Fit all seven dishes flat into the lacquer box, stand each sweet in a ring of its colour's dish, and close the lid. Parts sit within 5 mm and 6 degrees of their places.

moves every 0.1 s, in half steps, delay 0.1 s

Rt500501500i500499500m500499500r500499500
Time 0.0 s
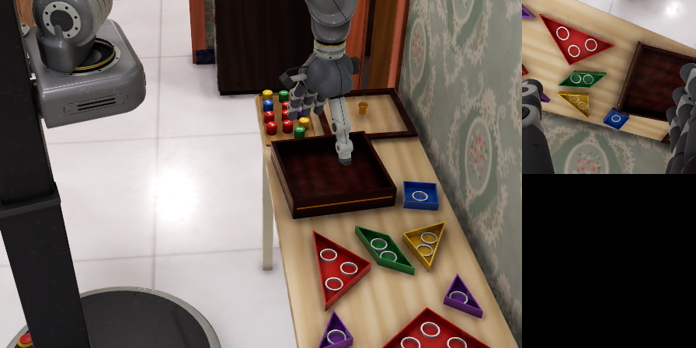C537 R533710560500600500463500593153t500408676i530590678m500590678r470590678e471564557

R500500500500504500500t500509500i500491500m500491500r500491500
R502500500500510500500t500512500i500488500m500488500r500488500
R506500500500524500500t500511499i500489499m500489499r500489499
R508500498498544500500t500508499i500490499m500490499r500490499
R510500498498558500500t500507500i500489500m500489500r500489500
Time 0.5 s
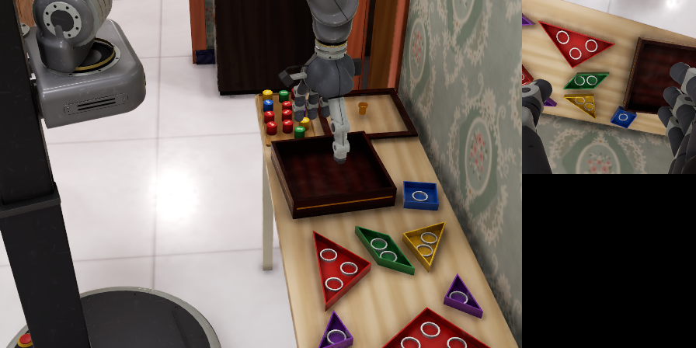C537 R534710560500600500477500597134t500420676i530577678m500577678r470577678e471564558

R514500499498568500500t500507500i500488500m500488500r500488500
R516500499496572500500t500507500i500488500m500488500r500488500
R514500499496570500500t500507499i500488500m500488500r500488500
R514500499498570500500t500508499i500488500m500488500r500488500
R514500499498572502500t500508499i500488500m500488500r500488500
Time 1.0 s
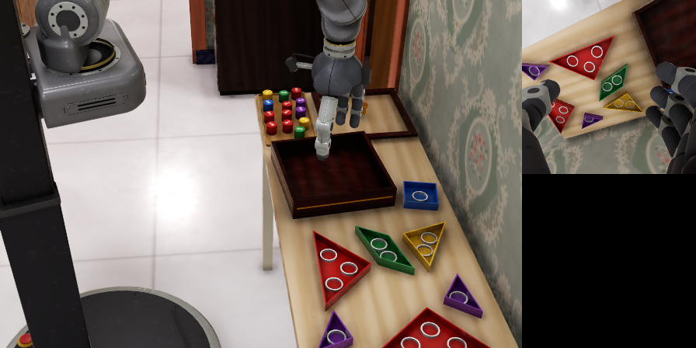C537 R538710560499600497542503591107t500429676i530560678m500560678r470560678e474566565

R514500499498572502500t500509500i500488500m500488500r500488500
R516498499498570502500t500510500i500488500m500488500r500488500
R514500497500570502500t500511500i500488500m500488500r500488500
R514500497500570502500t500511500i500488500m500488500r500488500
R514500497498572502500t500511500i500488500m500488500r500488500
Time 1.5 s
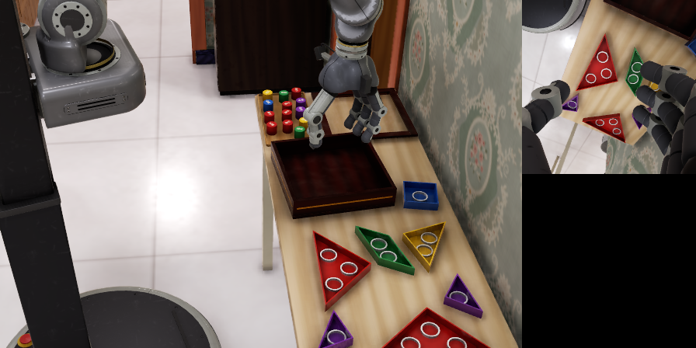C537 R541710559495600498590505543077t500442676i530542678m500542678r470542678e477569571

R514500499498572502500t500512500i500488500m500488500r500488500
R516500499500570502500t500512500i500488500m500488500r500488500
R514500497500570502500t500512500i500488500m500488500r500488500
R514500497500572502500t500512500i500488500m500488500r500488500e511516522
R514500499502572502500t500512500i500489500m500489500r500489500e511516522
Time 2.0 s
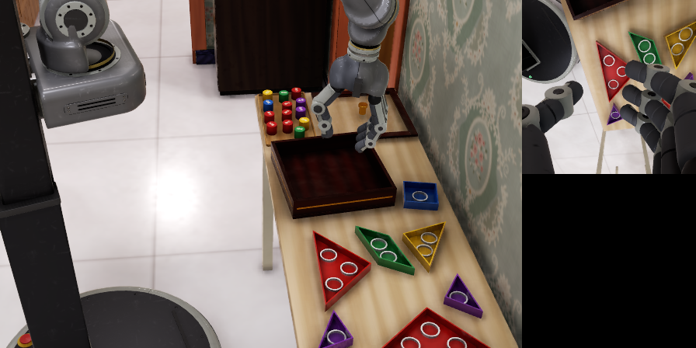C537 R546710558493600502596508475044t500458676i530525678m500525678r470525678e481573577

R514500499502570500500t500512500i500495500m500495500r500495500
R514500497502570500500t500512500i500495500m500495500r500495500
R512500496502570502500t500512500
R514500497502572502500t500512500i500498500m500498500r500498500
R514500499502572500500t500503499i500497499m500497499r500497499
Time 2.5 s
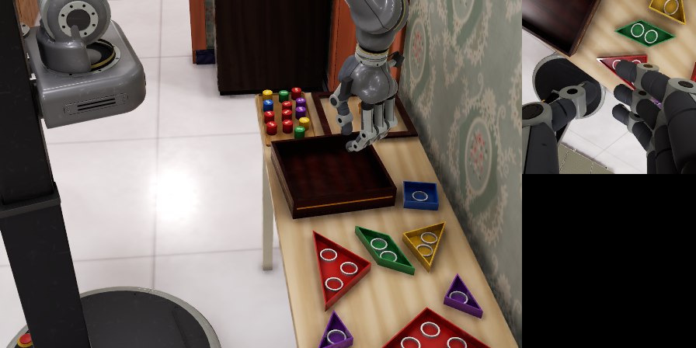C537 R550710558494599508558510419018t500475676i530515678m500515678r470515678e484577582

R512502498502572500500t500511495i500493497m500493497r500493497
R512512496502572500500t500502500i500499500m500499500r500499500
R512530496502570500500t500510497i500496499m500496499r500496499
R512560496502570500500t500515495i500494498m500494498r500494498
R514590499502572500500t500500502i500503501m500503501r500503501
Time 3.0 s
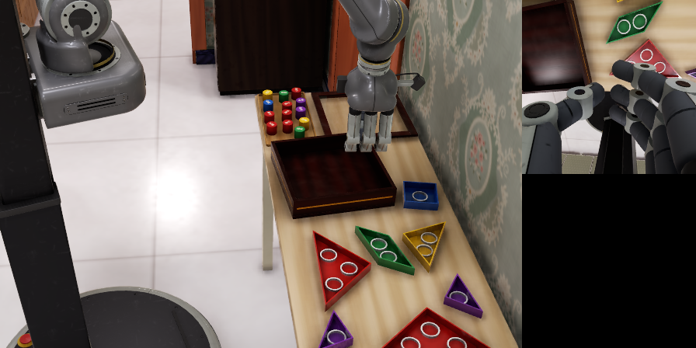C537 R553715557501599512492512401004t500484674i530511677m500511677r470511677e486582586

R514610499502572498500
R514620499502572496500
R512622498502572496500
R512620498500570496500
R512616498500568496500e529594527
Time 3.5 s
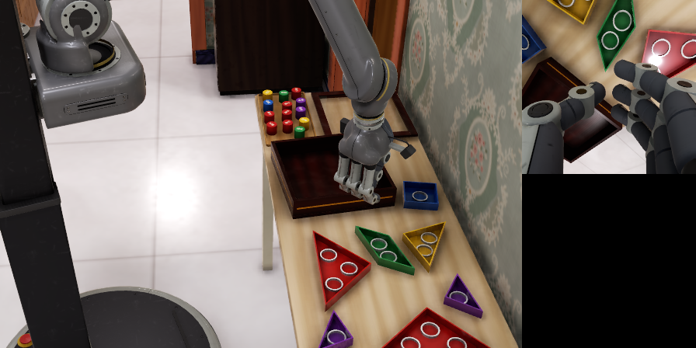C537 R558746557509599511430514430008t500483676i530514678m500514678r470514678e498603592

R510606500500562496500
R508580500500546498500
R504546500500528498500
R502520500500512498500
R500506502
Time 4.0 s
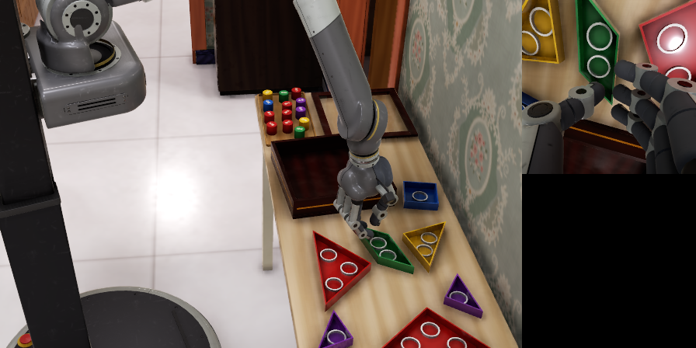C537 R560768556514599506407515466008t500483676i530515678m500515678r470515678e504624597

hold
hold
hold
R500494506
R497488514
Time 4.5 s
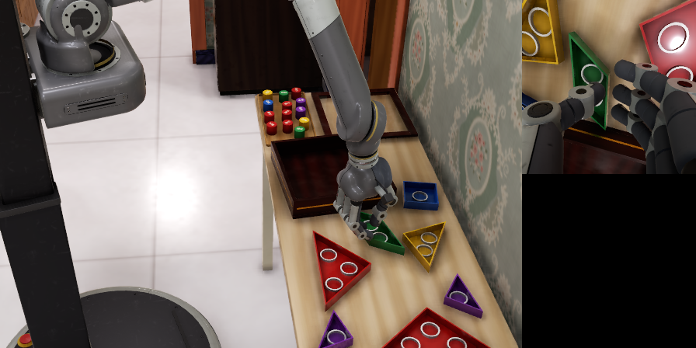C537 R560768557514599506407516466008t500483676i530515678m500515678r470515678e504624597

R495490532
R490498546
R492502542
R497500528
R498500512
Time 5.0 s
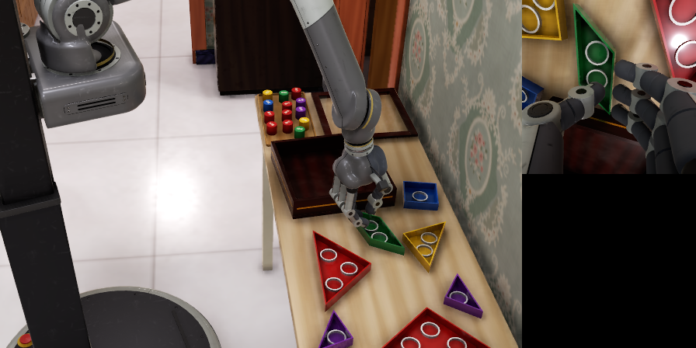C537 R558767566515599506407516466008t500483676i530515678m500515678r470515678e501622602

hold
R500500500
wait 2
R500512500
R500526500
R500534500
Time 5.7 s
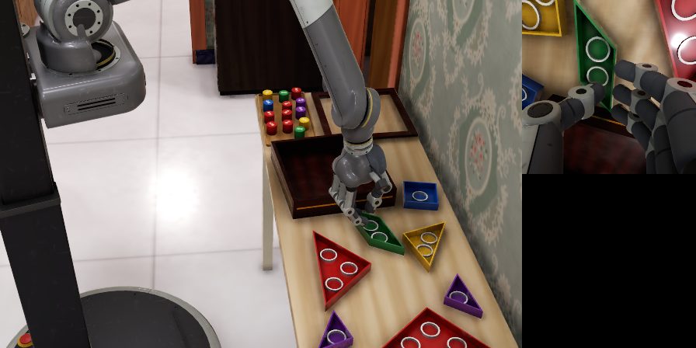C537 R558768567515599506407516466009t500483676i530515678m500515678r470515678e501622603

R500536500
R500534500
R500530500
R500522500
R500516500
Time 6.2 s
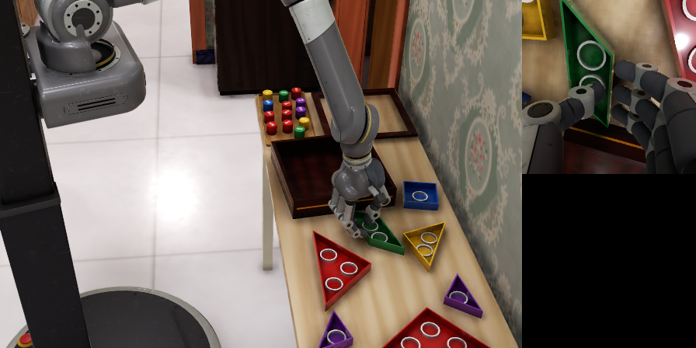C537 R558777567514599506407515466009t500483676i530515678m500515678r470515678e503630602

R500506500
hold
hold
Rt500505500i500495500m500495500r500495500
hold
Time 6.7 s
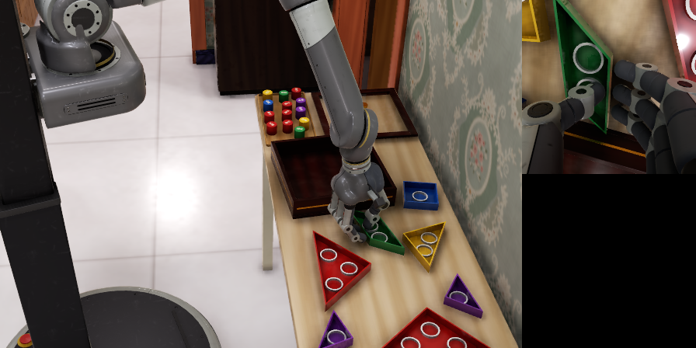C537 R558779566514599506407516466008t500483676i530515678m500515678r470515678e504631601

Rt500505500i500495500m500495500r500495500
Rt500501500i500498500m500498500r500498500
Rt500511495i500495498m500495498r500495498
Rt500522489i500489495m500489495r500489495
Rt500529482i500485492m500485492r500485492
R500500500t500527484
Rt500528484i500484493m500484493r500484493
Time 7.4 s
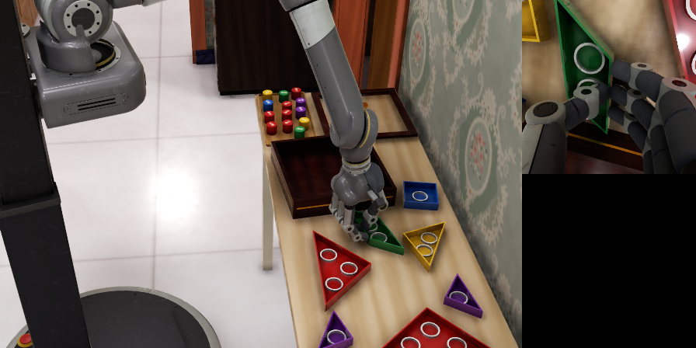C537 R558779567514599506407515466000t500489675i530509678m500509678r470509678e504631601

R500494500t500527485
R500484500
R500464500
R500436500
R498424504498494500500
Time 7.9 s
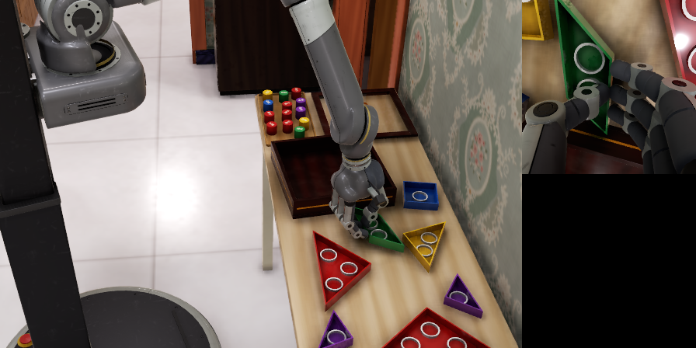C537 R558775567514599506407516466000t500489675i530509678m500509678r470509678e503628602

R494430510498482500500
R489454520500466500500e486456501
R485478529500450500500e494472494
R481494535500438500500e498480488
R480498539500434500500
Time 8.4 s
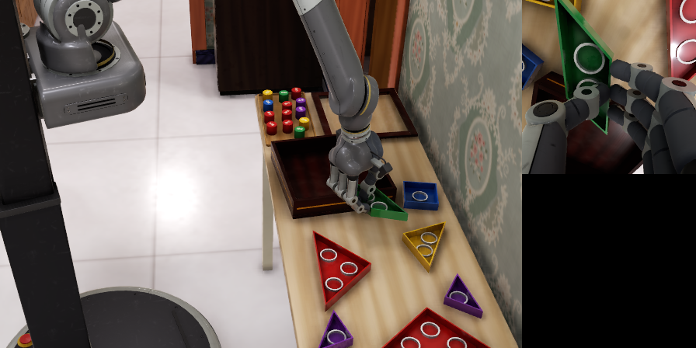C537 R556761571513599508419516444000t500489675i530509678m500509678r470509678e499614603

R478500539500432500500
R480498539502432500500
R478500539502432502500
R480500539500432500500
R480498541500432500500
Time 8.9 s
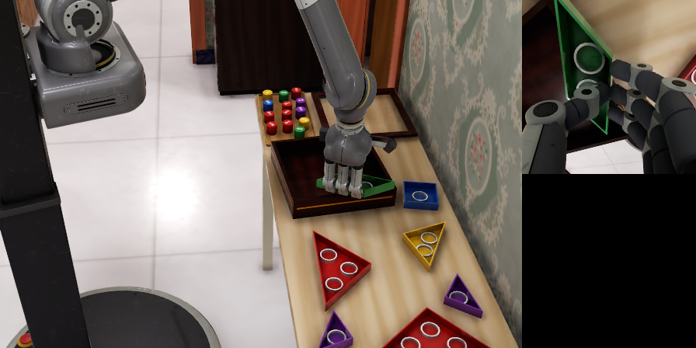C537 R550761582505599515470516406000t500489675i530509678m500509678r470509678e499610600

R478498541500432500500
R478500539500434500500
R480500539500434500500
R480498541502432502500
R478498543502432502500
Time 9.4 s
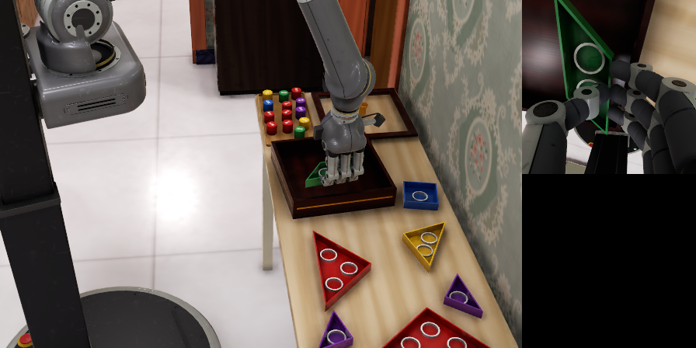C537 R544761593495599514534515407000t500489675i530509678m500509678r470509678e497608601

R478498541500434500500
R478498541500434500500
R480498541500434500500
R478500541502434500500
R478500541502432502500
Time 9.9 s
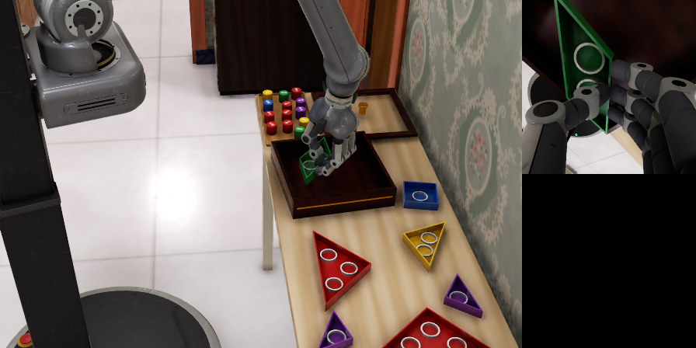C537 R538760605487599508584515447000t500489675i530509678m500509678r470509678e495608605

R478498541500432502500
R478498539500436500500e483500531
R481498537500444500500e483500529
R485500527500458500500
R493502514500474500500
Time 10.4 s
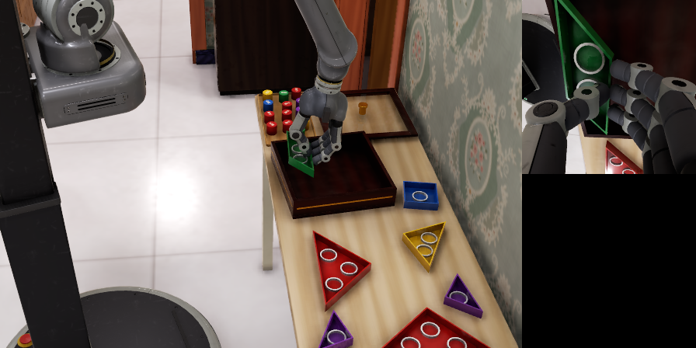C537 R532760616484599499599516506000t500489675i530509678m500509678r470509678e491608611

R498502506500488500500
hold
hold
hold
R498508500
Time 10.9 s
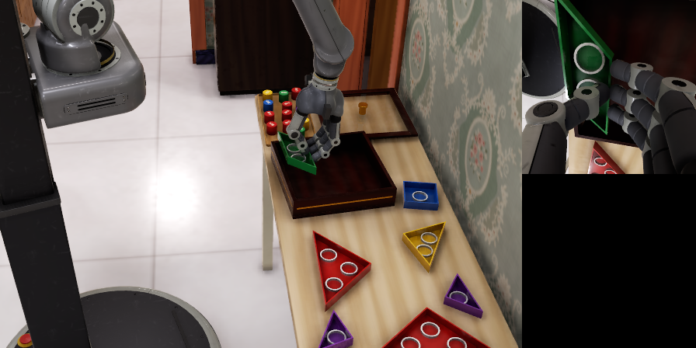C537 R531761618485599497597516518000t500489675i530509678m500509678r470509678e491608613

R498518500
R500526500500498498500
R500530500
R498530500
R500530500
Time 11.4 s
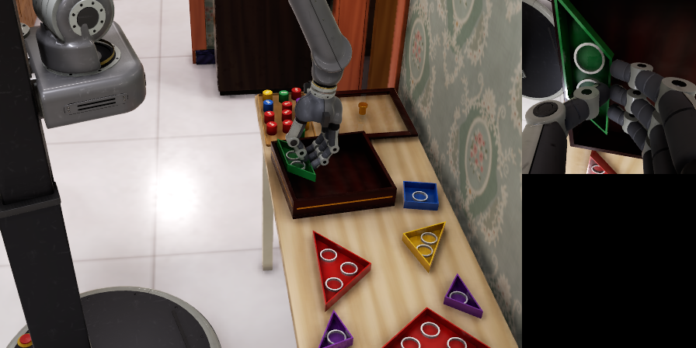C537 R531767618485599497597515519000t500489675i530509678m500509678r470509678e492612613

R500530500
R498526500
R496522502
R496518502
R496514502
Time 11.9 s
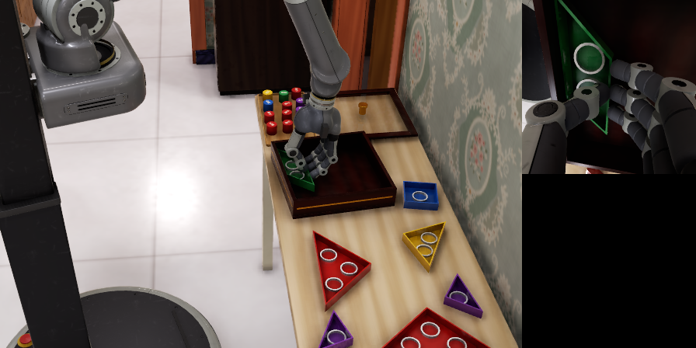C537 R530775618485599497597515519000t500489675i530509678m500509678r470509678e494619614

R498508500
R498502500
hold
Rt500526485i500483492
hold
Rt500520490i500487495m500488495r500488495
R500498500t500507497i500496498m500496498r500496498
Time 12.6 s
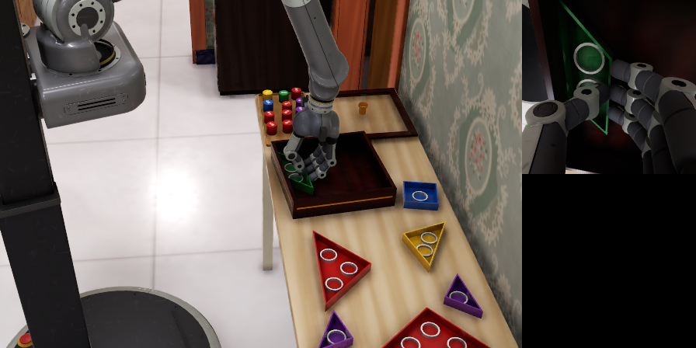C537 R530777618486599497597515519000t500489675i530509678m500509678r470509678e495620614

Rt500499500i500501500m500501500r500501500
R500498500t500498500i500502500m500502500r500502500
Rt500497500i500503500m500503500r500503500
Ri500503500m500503500r500503500
hold
R500498500t500498500i500502500m500502500r500502500
R500488498
R502474492500498500500t500498500i500501500m500501500r500501500
R509452470500492500500i500501500m500501500r500501500
